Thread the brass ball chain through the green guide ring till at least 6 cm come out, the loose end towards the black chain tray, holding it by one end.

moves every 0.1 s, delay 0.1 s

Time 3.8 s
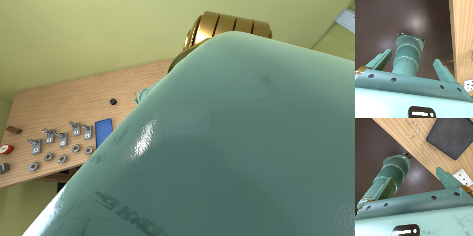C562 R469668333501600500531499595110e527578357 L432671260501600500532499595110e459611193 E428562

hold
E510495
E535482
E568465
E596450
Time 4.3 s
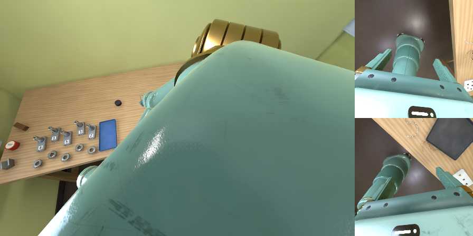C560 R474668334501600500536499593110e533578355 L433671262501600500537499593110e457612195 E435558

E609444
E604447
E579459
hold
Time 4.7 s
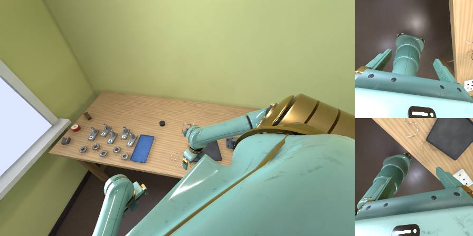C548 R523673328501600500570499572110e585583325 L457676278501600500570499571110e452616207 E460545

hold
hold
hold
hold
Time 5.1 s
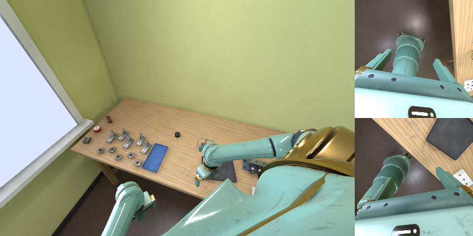C543 R536673323501600500580499559110e597583309 L463676284501600500581499559110e446616214 E464543

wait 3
R500504500e500504500 L500504500e500504500
R500509500e500509500 L500509500e500510500
R500514499e500514501 L500514500e500515500
R500518500e500518501 L500518500e500518500
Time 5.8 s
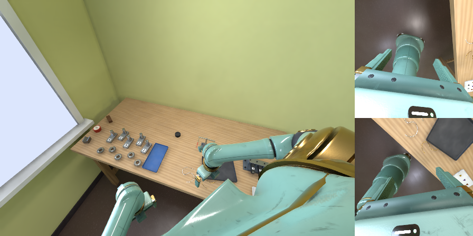C543 R537673325501600500581499559110e598584310 L464677287501600500582499558110e447617217 E464543

R500523500e499521500 L500523500e499520500
R500525500e499523499 L500525500e499520500
R500523499e499522499 L500523499e499520500
R500520499e500520500 L500520499e500520500
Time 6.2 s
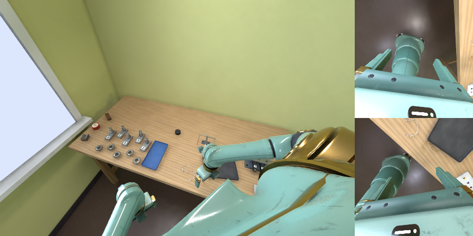C543 R538677323501600500581499559110e598587309 L464680285501600500581500558110e447619215 E464543

R500518500e500519501 L500518500e500520500
R500519500e500519501 L500519500e500520500
R500520500e500520500 L500520500e500520500
R500519500e500519501 L500519500e500520500
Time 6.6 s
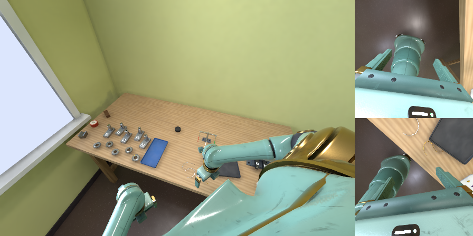C543 R535676321501600500581499559110e596585307 L462679283501600500581499558110e445618213 E464543

R500519499e500519501 L500520500e500520500
R500518499e500519501 L500519499e500520500
R500519500e500520500 L500519499e500520500
R500520500e500520500 L500520500e500520500
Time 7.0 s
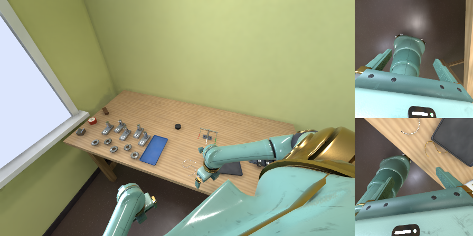C542 R541674326501600500580499560110e602583313 L468677287501600500581499559110e451617218 E464543

R500520500e499520501 L500520500e500520500
R500520500e500520501 L500520500e500521500
R500519500e500520501 L500520500e500521500
R500519499e500519501 L500519499e500521500
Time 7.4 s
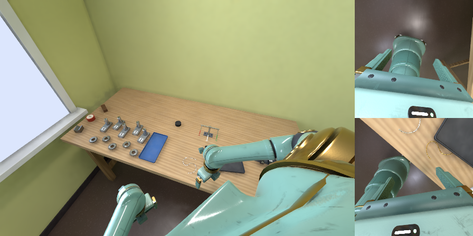C543 R536675323501600500581499559110e596584309 L462678285501600500582499558110e445617216 E464543

R500520499e500520501 L500519499e499521500
R500520500e500520501 L499520500e499521500
R500518500e500518502 L499518500e500521500
R500514500e501516503 L500514500e501521499
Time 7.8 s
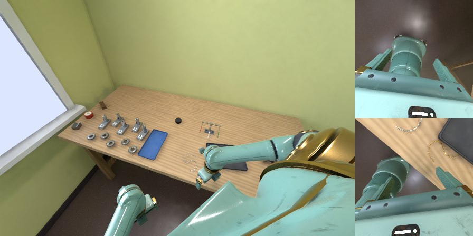C543 R538677323501600500581499559110e599586310 L465680285501600500581500558110e448620215 E464543

R500509500e501511502 L500509500e501515500
Le501506500
hold
hold
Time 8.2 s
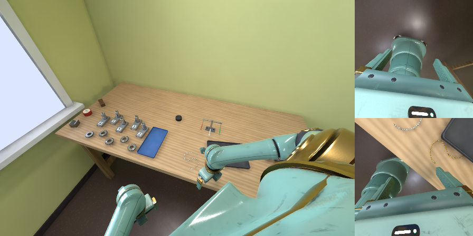C544 R539674321501600500581499558110e600582308 L465677284501600500582499557110e448618214 E464543

hold
hold
R504500503500497500495
R509499506500493500477
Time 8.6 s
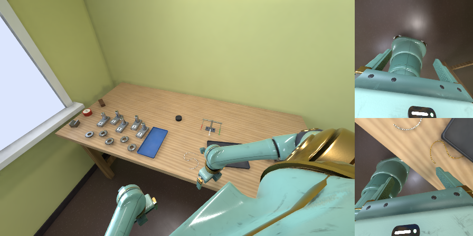C543 R539672321501600500579499561105e600579308 L465675282501600500581499559110e449615212 E464543

R518499511500486500500
R526500516500480500481
R530500520500477500500
R531501521500476500481
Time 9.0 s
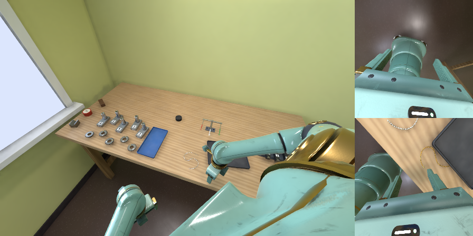C543 R549671327501600500560500580068e603572311 L465675282501600500581499559110e449615212 E464543

R532502520500475500500
R531503520500476500482
R531504520501476500500
R529504519501478501495
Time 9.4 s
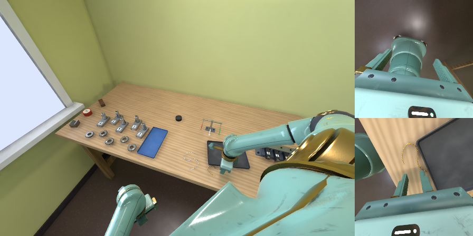C543 R563673337500600500526500597031e606565312 L465675282501600500581499559110e449615212 E464543

R526504517500484500500
R521504513500490500500
R513503508
R507502504
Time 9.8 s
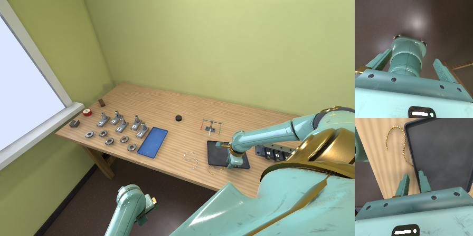C544 R573677343500600500511500599026e607566312 L465677284501600500582499557110e448618214 E464543

hold
hold
hold
hold
R500503499
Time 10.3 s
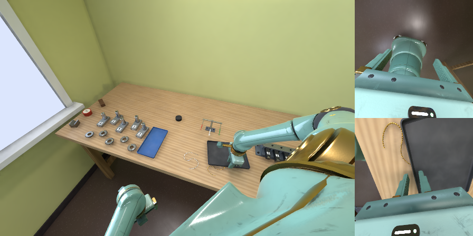C543 R573675343500600500510500600026e606563312 L465675282501600500581499559110e449615212 E464543

R500507499
R500511500
R500513500
R500510500
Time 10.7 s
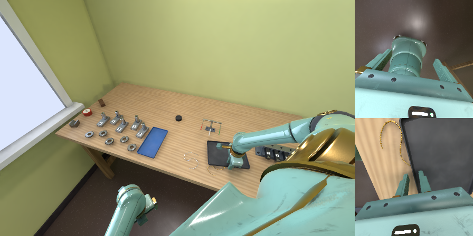C543 R573680343500600500510500600026e605567311 L465675282501600500581499559110e449615212 E464543

R500506499
R500502500
hold
hold
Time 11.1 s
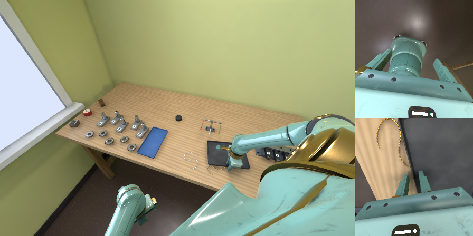C543 R573681343500600500510500600026e604569311 L465675282501600500581499559110e449615212 E464543

R500500499500499500474
hold
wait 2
R500498500
R500495501500502499500
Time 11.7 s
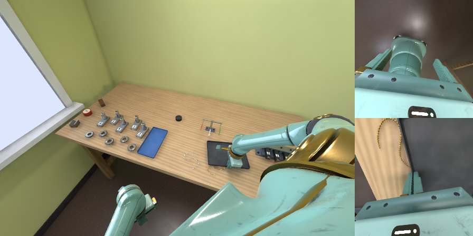C544 R574684343500600500510500599002e605571311 L465677284501600500582499557110e448618214 E464543

R500492502500504499500
R499491507501506500500
R500490512501508500500
R500494516501508500500
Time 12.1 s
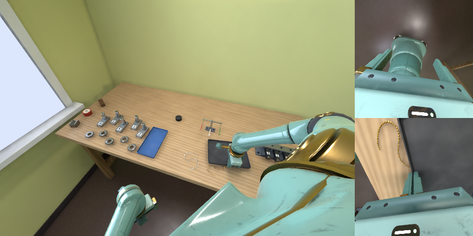C544 R574681345500600499518501598002e605569312 L465677284501600500582499557110e448618214 E464543

R500499517501508500500
R500505514501508500500
R500508511501508500500
R500508506501506500500
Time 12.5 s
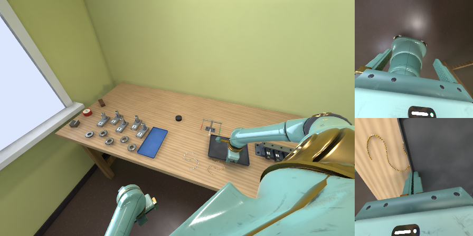C544 R574682351500600499530501595002e602574312 L465677284501600500582499557110e448618214 E464543

R500506502501503500524
hold
hold
hold
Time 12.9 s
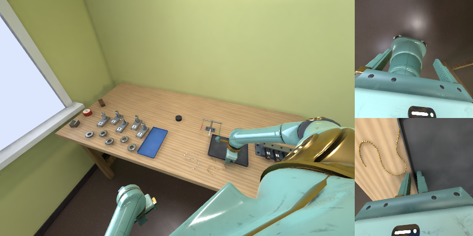C544 R574684353500600500534500594026e602575312 L465677284501600500582499557110e448618214 E464543

R500499500
R500495500
R498489498500501500500
R492484492
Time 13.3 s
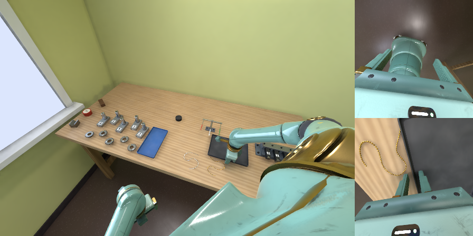C544 R574682353500600500535500594026e603573313 L465677284501600500582499557110e448618214 E464543

R484482485500501500500
R476489478
R471498473499501500500
R470502471
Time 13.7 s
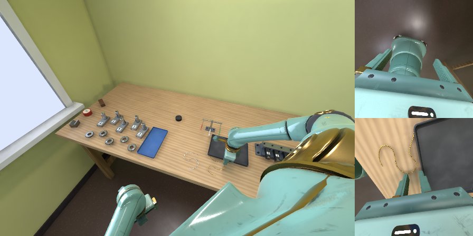C543 R564674345500600501535499594026e603568313 L465675282501600500581499559110e448615212 E464543

R470503472500501500500
R472507475500502500500
R478510480
R488509488
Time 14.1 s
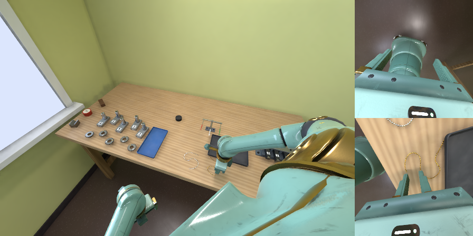C543 R552677333500600500537500593026e601575311 L465675282501600500581499559110e449615212 E464543

R496507496
R499504499
R500501500
hold
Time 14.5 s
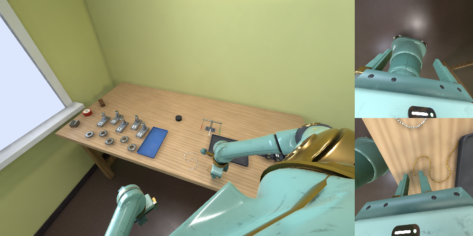C543 R550680331500600500537500593026e600577310 L465675282501600500581499559110e449615212 E464543

hold
R500501500
R501503500
R501504500
R500504499
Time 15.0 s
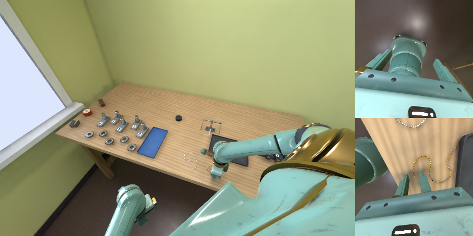C543 R550681331500600500537500593026e600577310 L465675282501600500581499559110e449615212 E464543

R500504499
R500505500
R500505500
R500504500
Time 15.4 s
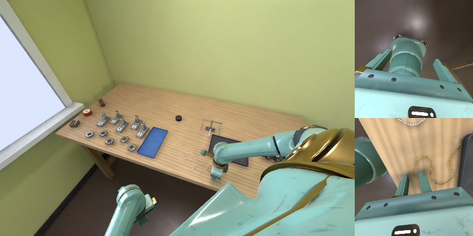C543 R550683331500600500537500593026e599579310 L465675282501600500581499559110e449615212 E464543

R500504500
R500500500
hold
hold
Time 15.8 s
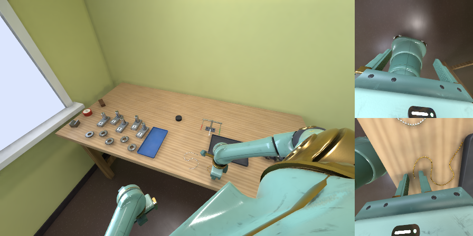C543 R550683331500600500537500593026e599579310 L465675282501600500581499559110e449615212 E464543

hold
hold
hold
R500500500500500500474
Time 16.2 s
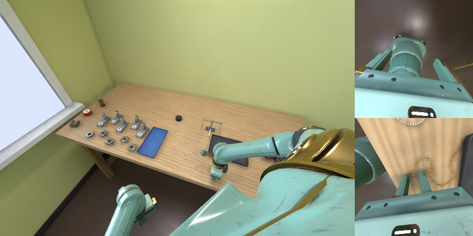C543 R550683331500600500537500593026e599579310 L465675282501600500581499559110e449615212 E464543

hold
hold
R500501500500500500505
hold
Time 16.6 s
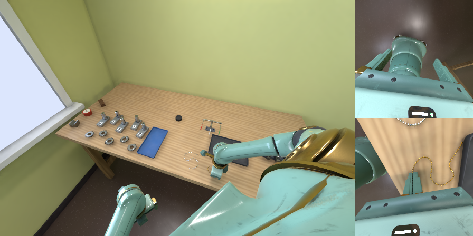C543 R550683331500600500537500593003e599579310 L465675282501600500581499559110e449615212 E464543

hold
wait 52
R500498500
R500492501
R500484502
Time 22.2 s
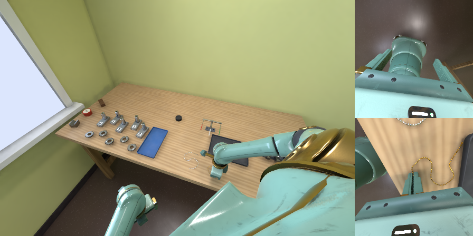C543 R550682331500600500537500593003e599578310 L465675282501600500581499559110e449615212 E464543

R500473507500502500500
R501464514500504500500
R502457524499509499500
R501452534499513499500
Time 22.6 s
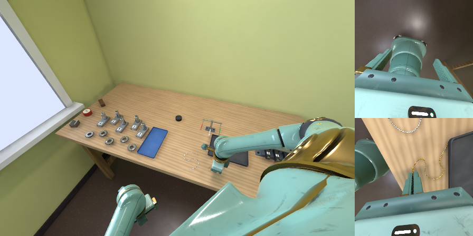C543 R551669336501600500541500591003e602568314 L465675282501600500581499559110e448615212 E464543

R501450537498515499500
R501449535498516499500
R501445527499517498500
R500444517499516498500
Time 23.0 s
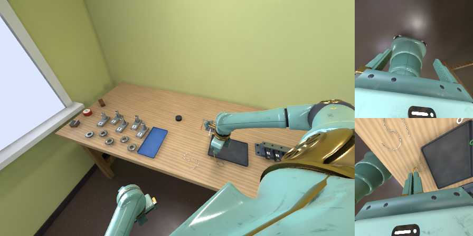C544 R552649352502600498563500578003e604559317 L465677284501600500582500557110e448618214 E464543

R499448508498516499500
R499454501498515499500
R499460499499511499500
R499465499499507499500
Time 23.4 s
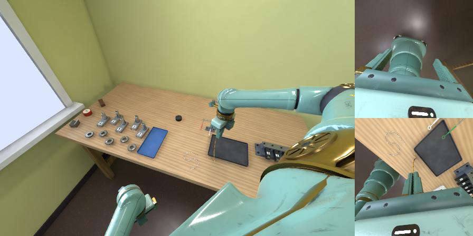C543 R551625354503600496578500563003e606547318 L465675282501600500581499559110e449615212 E464543

R500471499499504499500
R500475500
R500478500
R500481499
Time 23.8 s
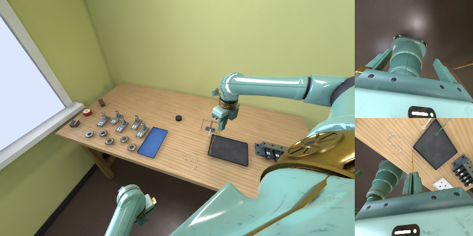C543 R550612354504600495581500559003e607542317 L465675282501600500581499559110e449615212 E464543

R500484500
R500487500
R500492500
hold
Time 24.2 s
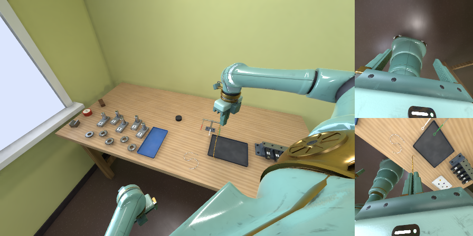C543 R550606354504600495581500559003e607541317 L465675282501600500581499559110e449615212 E464543

hold
R500500499
hold
hold
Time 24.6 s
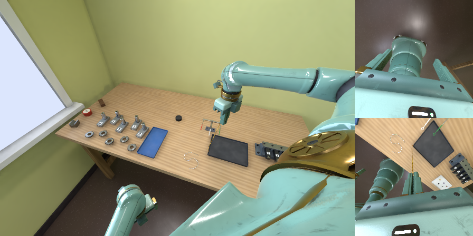C543 R550606354504600495581500559003e607541316 L465675282501600500581499559110e449615212 E464543

hold
hold
hold
hold
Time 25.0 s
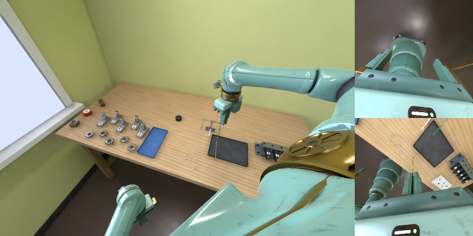C543 R550606354504600495581500559003e607541316 L465675282501600500581499559110e449615212 E464543

hold
hold
hold
hold
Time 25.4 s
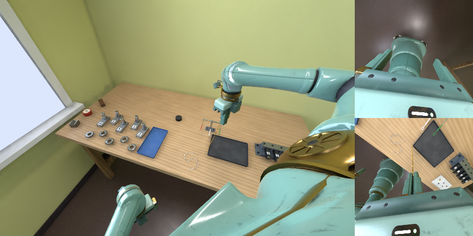C543 R550606354504600495581500559003e607541316 L465675282501600500581499559110e449615212 E464543

hold
hold
hold
hold
